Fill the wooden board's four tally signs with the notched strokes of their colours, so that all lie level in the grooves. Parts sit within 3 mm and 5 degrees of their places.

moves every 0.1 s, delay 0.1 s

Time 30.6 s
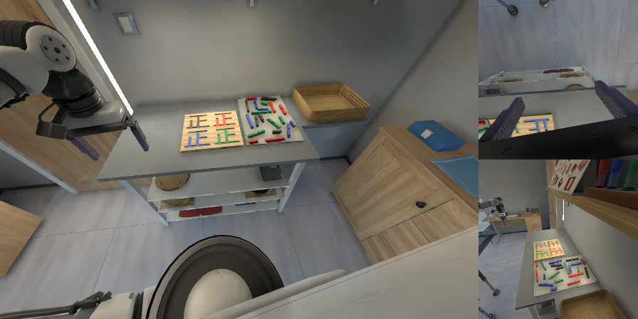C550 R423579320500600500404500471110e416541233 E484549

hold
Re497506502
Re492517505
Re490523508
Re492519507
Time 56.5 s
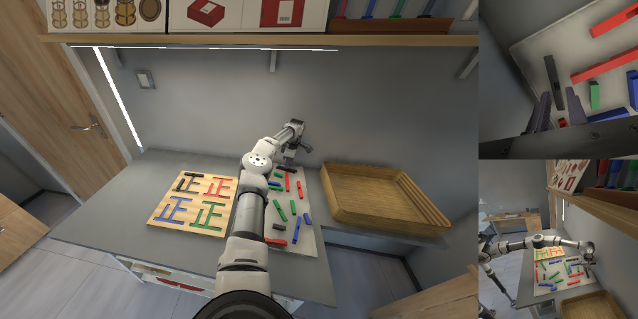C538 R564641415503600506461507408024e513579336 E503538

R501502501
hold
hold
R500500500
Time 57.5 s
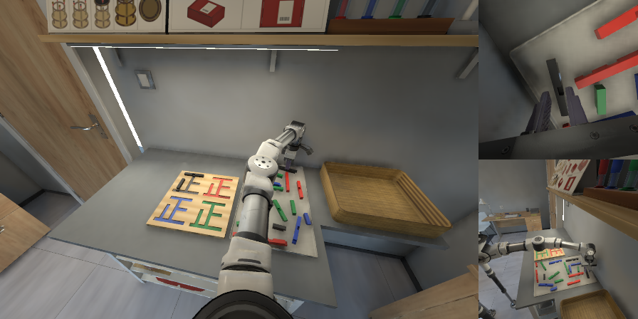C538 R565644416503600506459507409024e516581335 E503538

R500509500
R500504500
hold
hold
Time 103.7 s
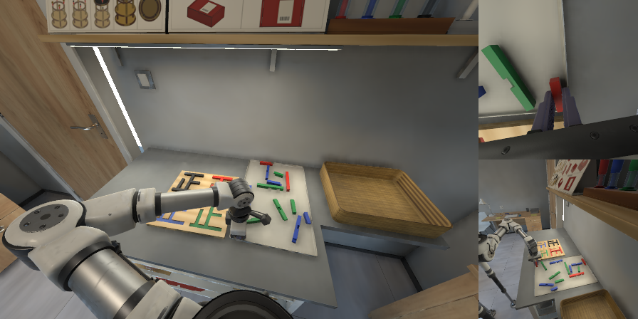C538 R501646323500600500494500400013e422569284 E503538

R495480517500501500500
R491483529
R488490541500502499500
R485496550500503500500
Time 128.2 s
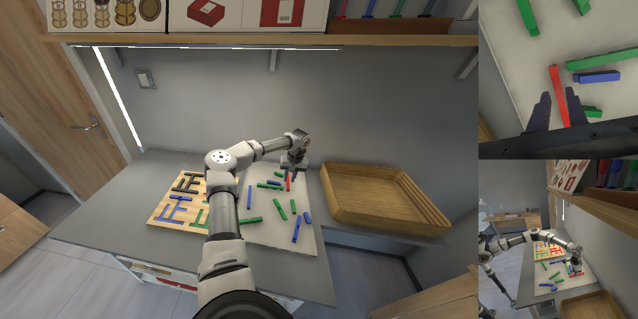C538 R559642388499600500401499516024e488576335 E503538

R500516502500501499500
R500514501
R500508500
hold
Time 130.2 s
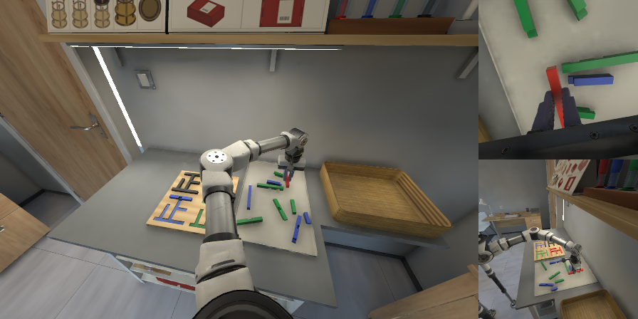C538 R555640387500600500400500509013e483575334 E503538

R442496485499467500500
R436499484499465500500
R435500483499464500500
R434501483499463500500
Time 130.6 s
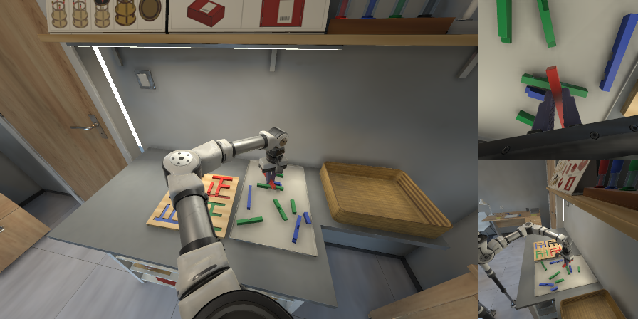C538 R532637381500600500407501464013e461571325 E503538

R434501483500463501500
R434500483500463501500e455498462
R436500483499464500500e460498461
R440502485499467500500
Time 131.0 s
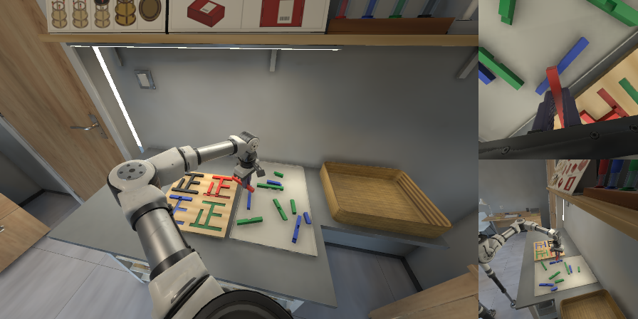C538 R504637373500600501439500421013e440568310 E503538

R447504487500471500500
R461504490500478500500
R475505494500486500500
R488506497500493500500
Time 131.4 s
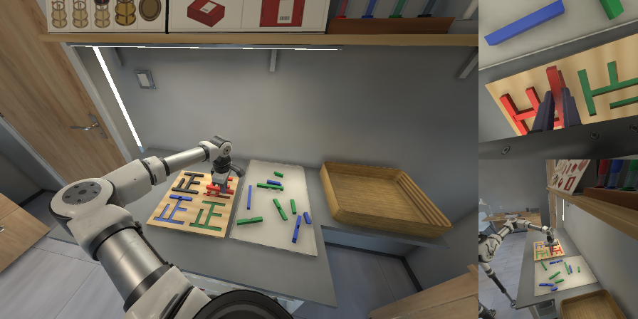C538 R482638367500600500478500402013e429567295 E503538

R496507499
R500505500
R500503501
hold
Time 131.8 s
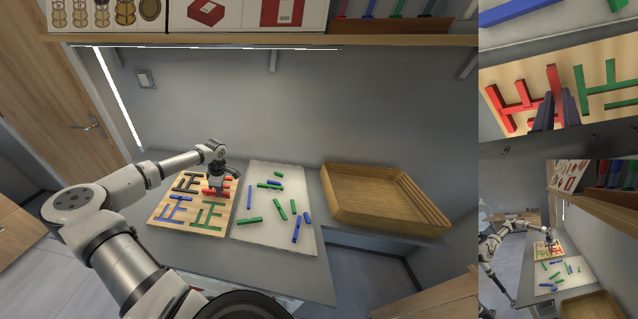C538 R479641366500600500484500401013e427568293 E503538

R500500500
hold
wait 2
R500502500500499501500
R501504500
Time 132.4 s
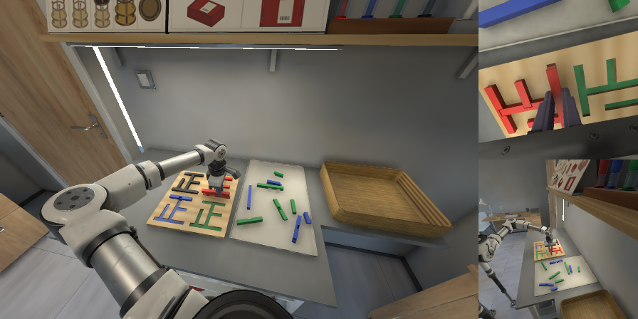C538 R479641366500600500484500401013e427568293 E503538

R501505500
R500505500499500500500
R500505501
R500505501
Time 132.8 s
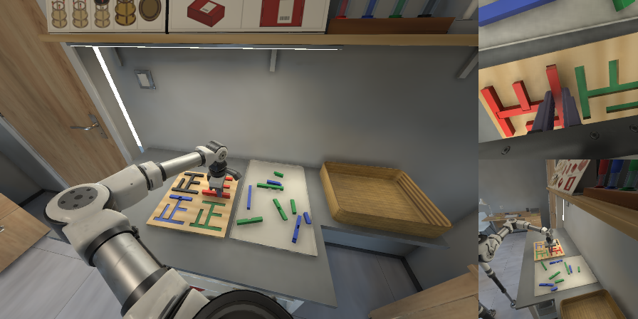C538 R479643366499600500485499401013e428569294 E503538

R500505500
R500504500
R500503500
R500503501
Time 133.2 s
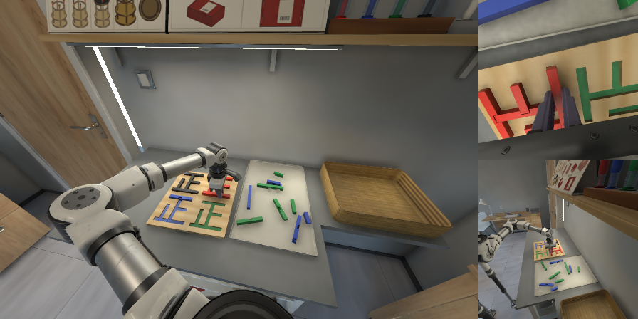C538 R479645366499600499485499401013e428570295 E503538

R500504500
R500504500
R500503500
hold
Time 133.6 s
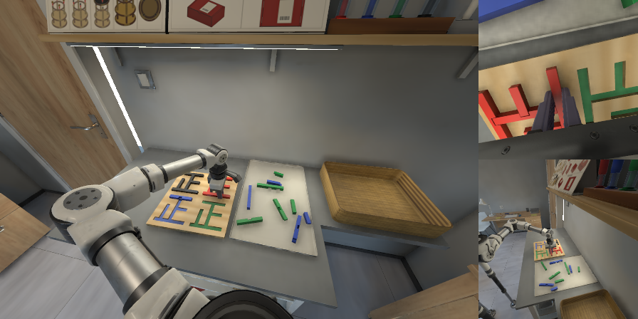C538 R479647366499600500485499401013e428571295 E503538

hold
R500500500500500500511
hold
hold
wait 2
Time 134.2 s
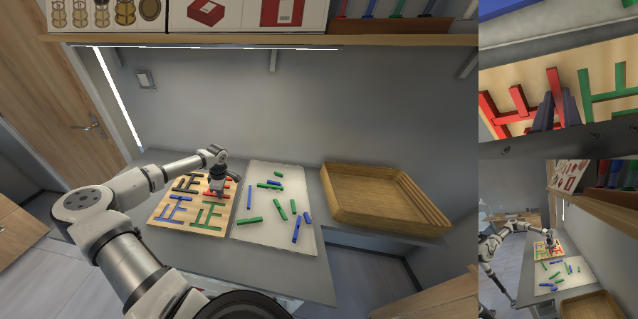C538 R479647366500600500485499401021e428571295 E503538

hold
R500498500
R500495500
R501491499500499500500
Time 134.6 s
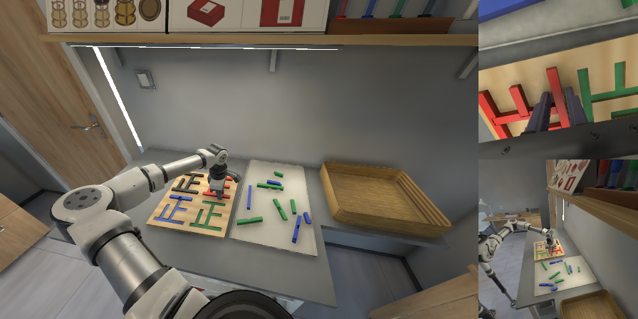C538 R479646366500600499485499401024e428571295 E503538

R504487498500498500500
R512486495500494500500
R523487489500489500500
R536491483500483500500
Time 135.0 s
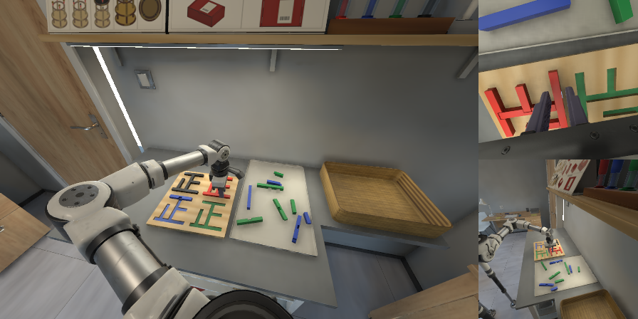C538 R483641365499600500492500400024e428568295 E503538

R547495478500478500500
R554499474500475499500
R556500473500473499500
R556501473500472500500
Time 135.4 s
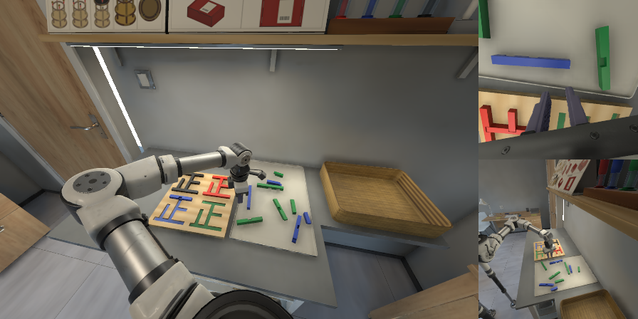C538 R503639355500600500524500403024e433564300 E503538

R557501473500472500500
R557500473500472499500e531497528
R557500472500472499500
R556500472500473499500
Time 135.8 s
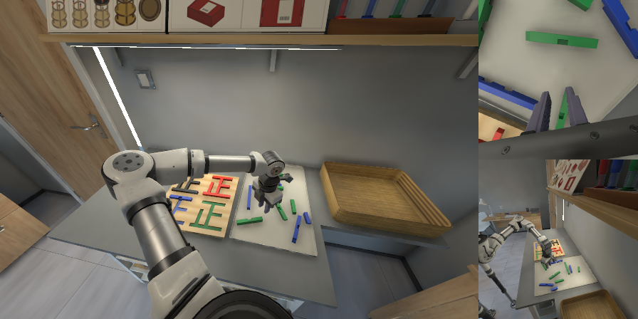C538 R528639344500600500561500421024e444561311 E503538

R555501473500473499500
R549502477500476499500
R540503481500481500500
R528504487500486500500
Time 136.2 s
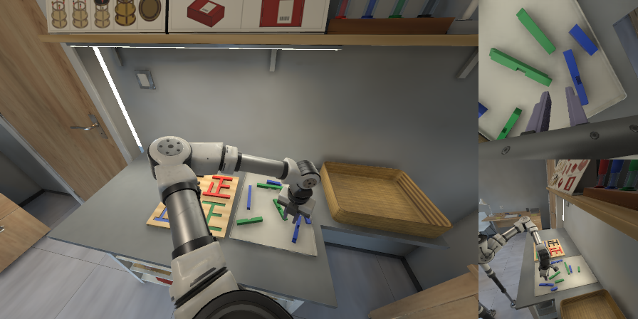C538 R550640334500600500585500448024e461559323 E503538

R515504493500492500500
R506503497500496499500
R502503499
hold
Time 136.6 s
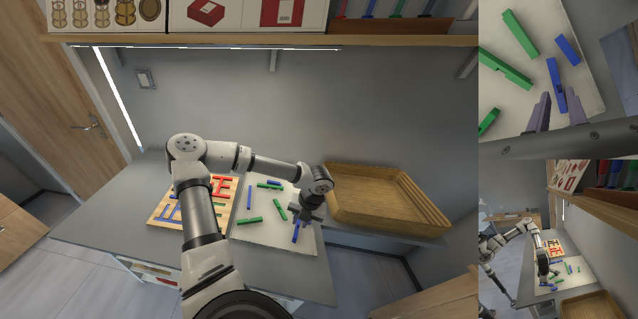C538 R556641331500600500591500458024e469559327 E503538

hold
hold
R499506501
R499512501500501500500
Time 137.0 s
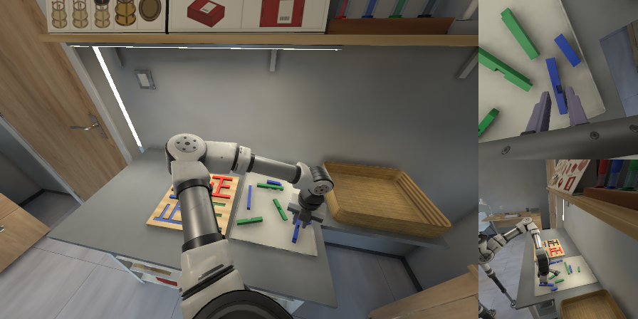C538 R556642331500600500591500458024e469559327 E503538

R499515501
R500514500500500500476
R500509500
R500504500
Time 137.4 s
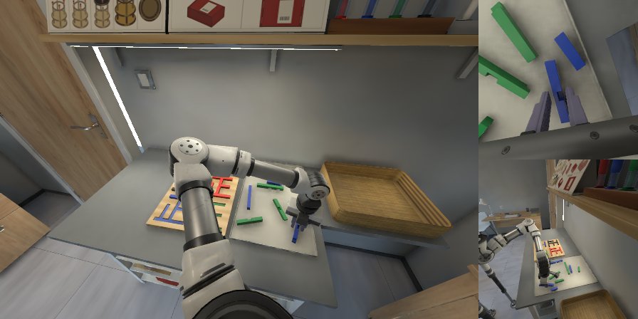C538 R556648331500600500590500457024e470562328 E503538

hold
hold
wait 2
R500496500
R499490500
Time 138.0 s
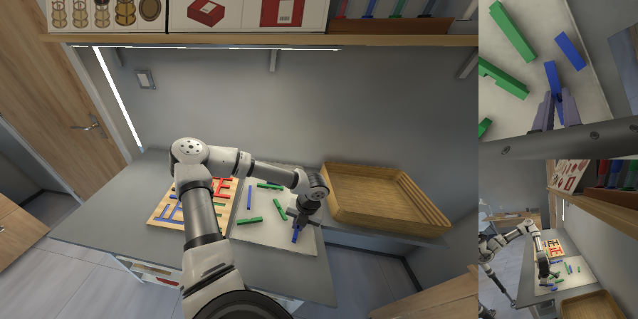C538 R556648331500600500590500457013e470563328 E503538

R497483501
R492479501
R480480503500499501500
R466483506500498501500
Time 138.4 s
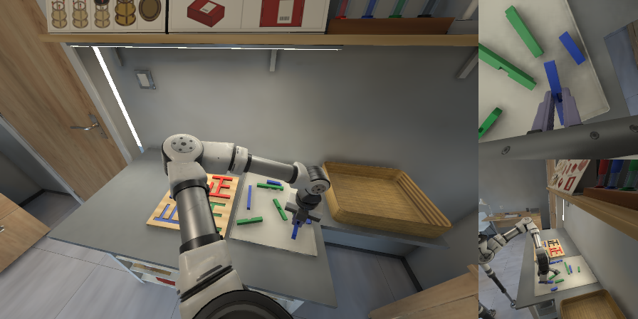C538 R553641331500600500590500457013e467559326 E503538

R452490508499497500500
R442496510499496500500
R436500511500495500500
R435500511500496500500e452502457
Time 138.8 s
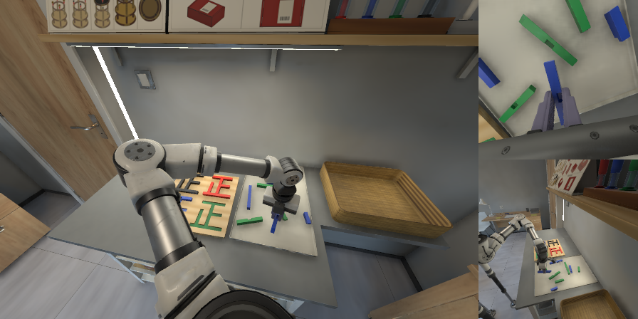C538 R532637335500600500593500462013e450556315 E503538

R435500511500496501500e457503456
R435500511500495501500
R434500511500495501500
R434500511500496500500
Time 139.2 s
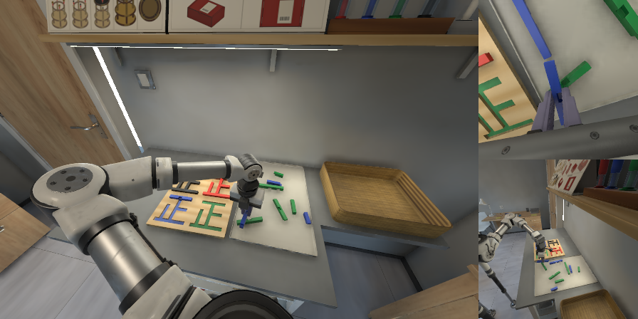C538 R503637339500600500595500469013e431557295 E503538

R434500511500496500500
R435500511500496501500
R435500511500495501500
R435500511500495501500
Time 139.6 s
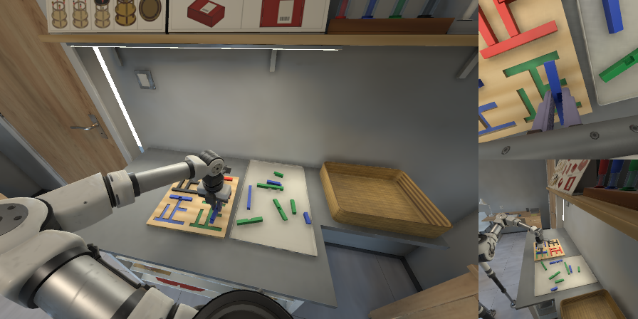C538 R475637343500600500597500474013e421558277 E503538

R435500511500496500500
R436500511500496500500
R441501510500496501500
R448503508501496501500
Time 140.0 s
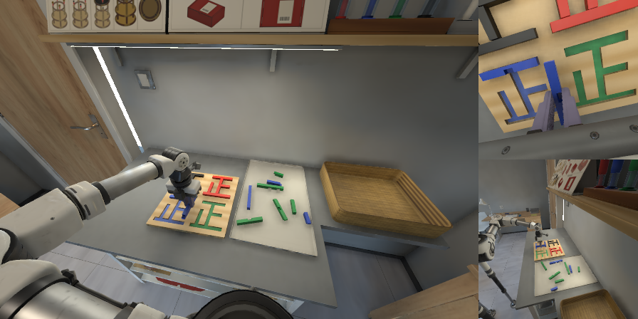C538 R447637347501600499598499481013e417560266 E503538

R462505506
R476505504500499500500
R489505503
R496506502
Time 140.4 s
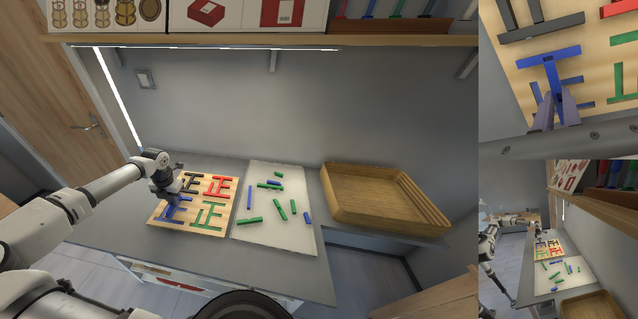C538 R433639349500600500599500484013e416563263 E503538

R500505501
R500503500
hold
R500500500500499500500
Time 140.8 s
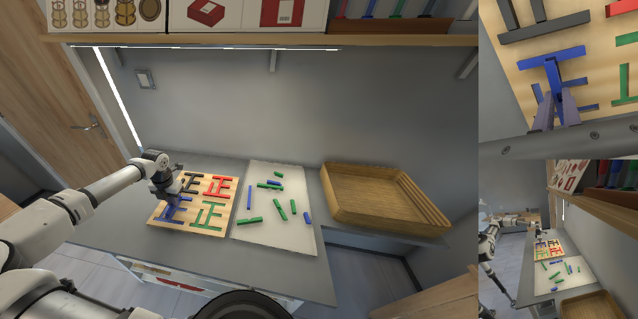C538 R432641350500600500599500484013e416564263 E503538

R501500500
hold
hold
R501502499
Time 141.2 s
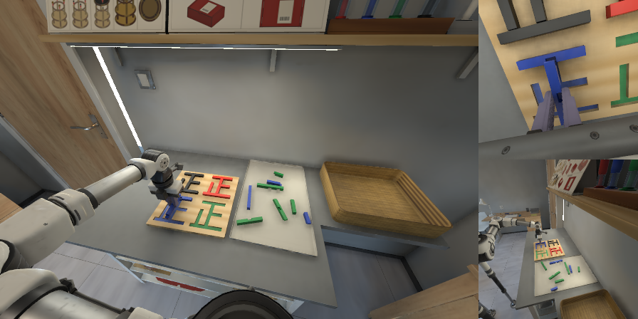C538 R432641350500600500599500485013e416564263 E503538

R501504499
R501505500
R500505501
R500506501
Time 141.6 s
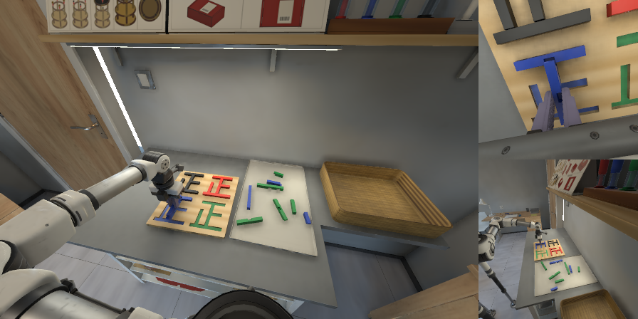C538 R433643350500600500599500485013e416564263 E503538

R500506501
R500504500
R500503500
R500503500
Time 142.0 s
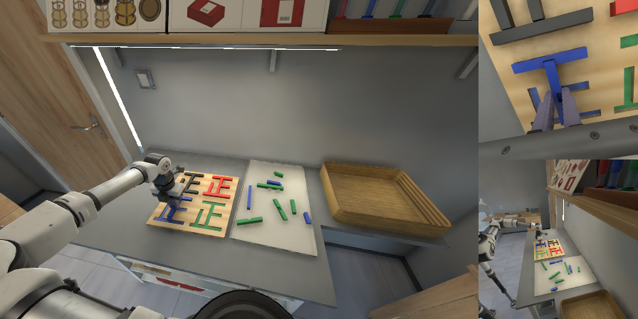C538 R433645350500600500599500485013e416566264 E503538

R500504500
R500504500
R500504500
R500503500
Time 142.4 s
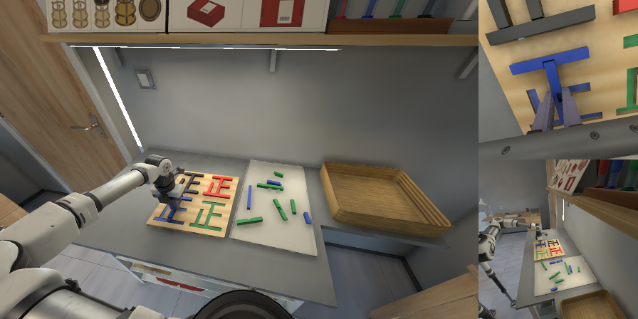C538 R433646350500600500599500485013e416566264 E503538

hold
hold
R500500500499500500511
hold
hold
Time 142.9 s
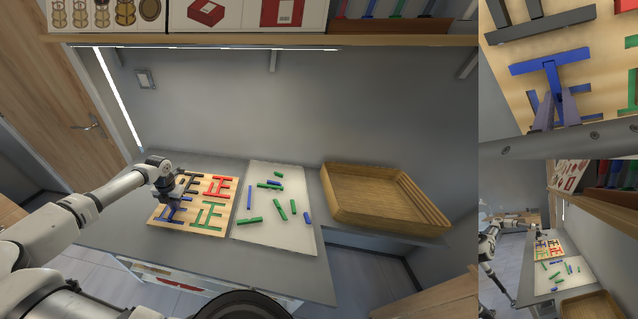C538 R433647350500600500599500485013e416567265 E503538

hold
hold
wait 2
R500497500
R501493500
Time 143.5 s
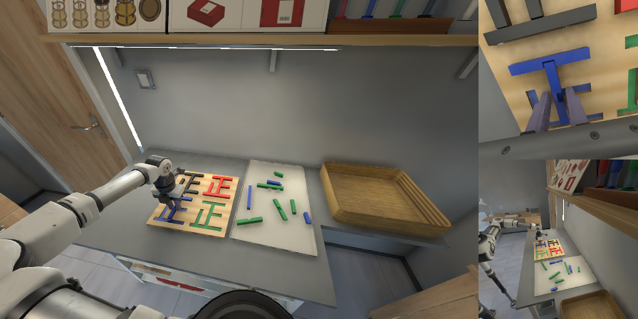C538 R433647350500600499599500485024e416567265 E503538

R504488500
R509485499
R521486498500499500500
R534489497500498500500
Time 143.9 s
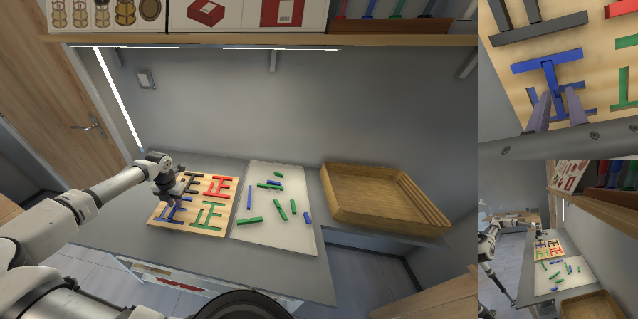C538 R435642350500600499599500484024e416564264 E503538

R550493496e504494511
R561497495500498500500
R566500495
R567501495500498500500
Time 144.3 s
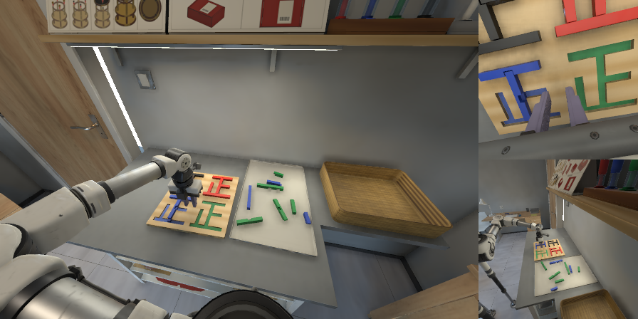C538 R455639348500600499599500487024e418561269 E503538

R568501494500498500500
R569500494500498499500
R568500495500498499500
R568500495500498499500
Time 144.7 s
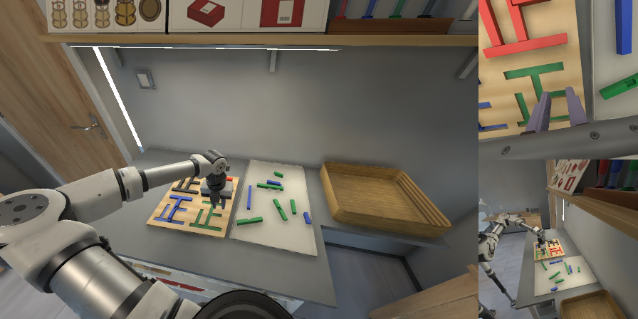C538 R484639346500600500599500490024e424558284 E503538

R568500494500498500500
R568500494500498500500
R568500494500498499500e539504544
R568500494500498499500
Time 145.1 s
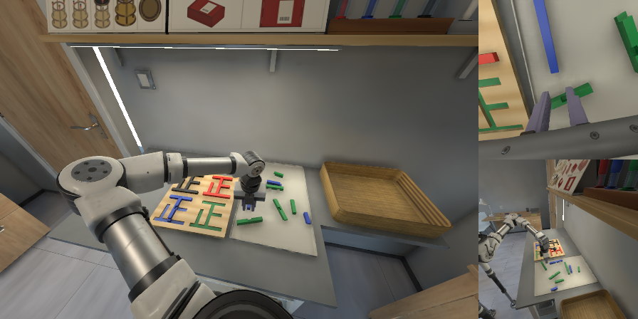C538 R513639345499600500600501493024e437557303 E503538

R568500495500498499500
R568500495500498500500
R567501494500498500500
R564501494501498499500
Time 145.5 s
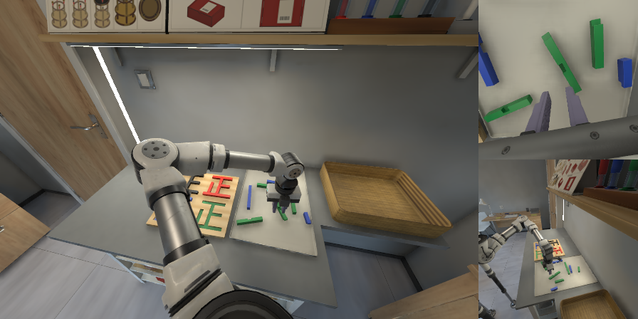C538 R542639343499600499600501496024e458558321 E503538

R553502495
R540503497500499499500
R524504498
R512504499
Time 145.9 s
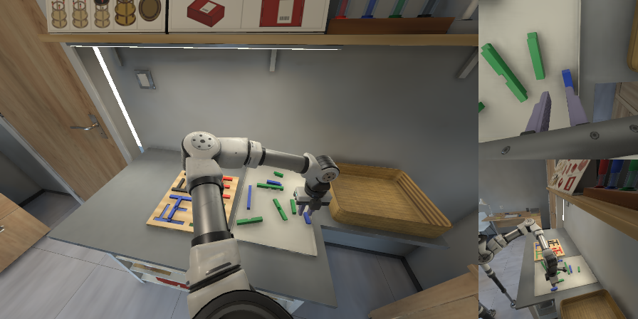C538 R565640341500600500600500498024e479560330 E503538

R504503500
R501502500
hold
hold
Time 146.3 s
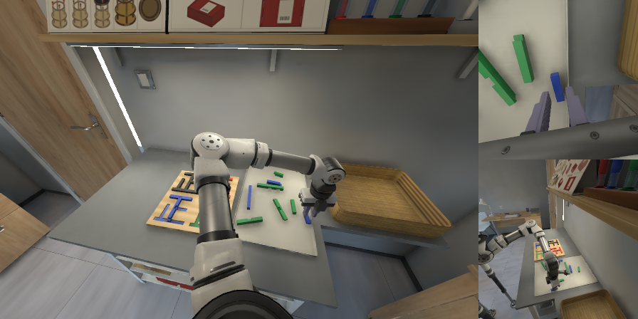C538 R569642341500600500600500499024e482561331 E503538

hold
R500506500
R499513500
R499515500
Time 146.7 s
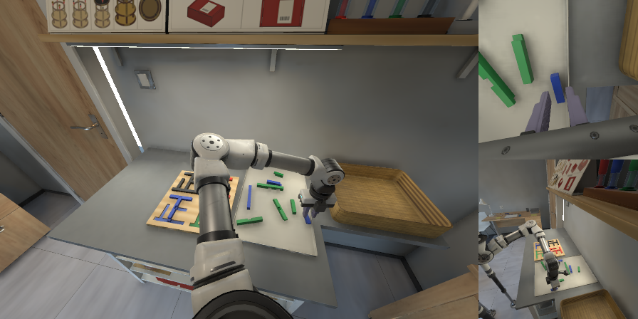C538 R568643341500600500600500499024e482561331 E503538

R500514501
R500508500
R500503500
hold
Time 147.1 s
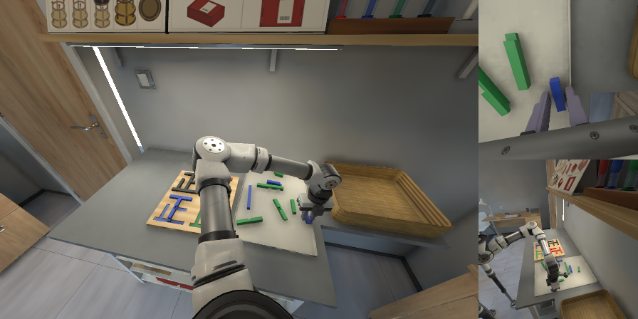C538 R568648341500600500600500498024e482564332 E503538

R500500500500500500476
hold
R500501500
hold
hold
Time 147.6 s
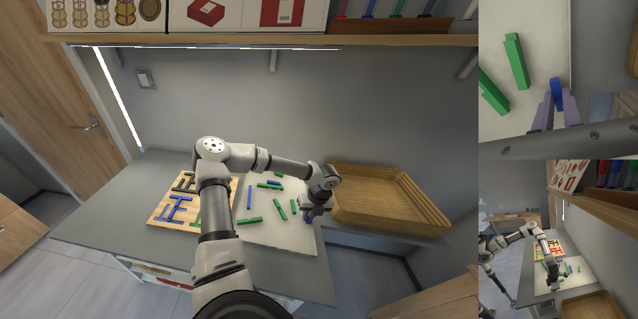C538 R568648341500600500600500498013e482564332 E503538

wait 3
R500496500
R499490500
R496483500500501500500
R491479501500503500500
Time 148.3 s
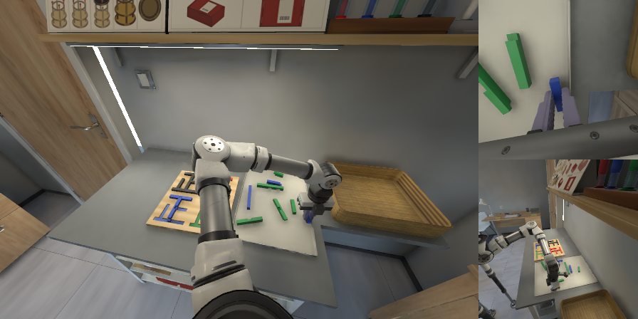C538 R568646341500600500600500498013e482563332 E503538

R479480502500508500500
R466484503500513500500
R450490504500519501500
R439496505500523501500e445502476
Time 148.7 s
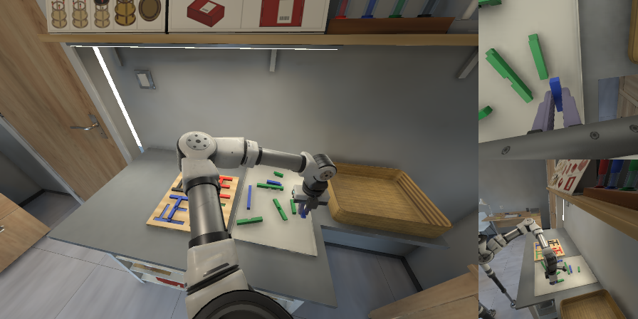C538 R559638341500600500599500487013e473558328 E503538

R433500505500525500500
R432500505500526500500
R431500505500526501500
R431500506500526501500
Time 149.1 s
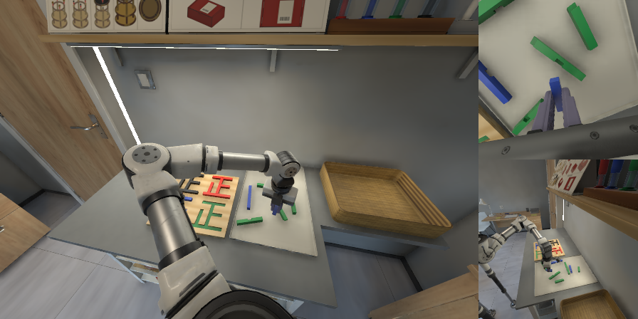C538 R532637343501600500588500453013e448560315 E503538

R431500506500527501500
R431500505500527501500
R432501505500526501500
R432500505500526501500
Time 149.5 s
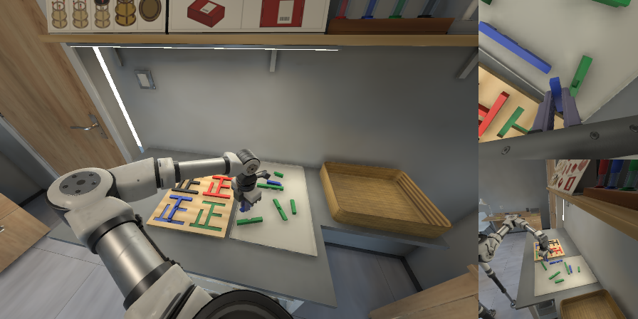C538 R502637345500600500563500423013e429561295 E503538

R431500505499527501500
R431500506499527501500
R432500506500527500500
R433500505500526500500
